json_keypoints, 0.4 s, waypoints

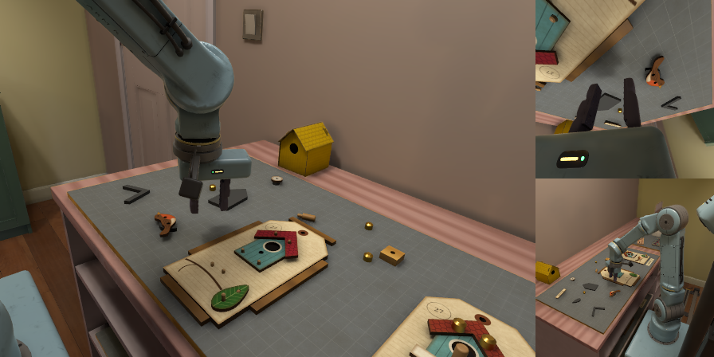R 391 -54 72, 4 9 -99, -90 44 0, 35. Base. Camera 132 -457 332, 65 64 -40, 72 -69 7
{"arm": {"points": [386.4, -65.2, 191.5, 416.0, -66.2, 72.0, 366.6, -42.2, 72.2]}, "base": [0.0, 0.0, 0.000]}

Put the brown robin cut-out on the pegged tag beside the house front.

{"arm": {"points": [356.4, -0.8, 179.1, 382.2, -8.4, 59.0, 329.7, 7.5, 59.3]}, "base": [0.0, -0.1, 0.000]}
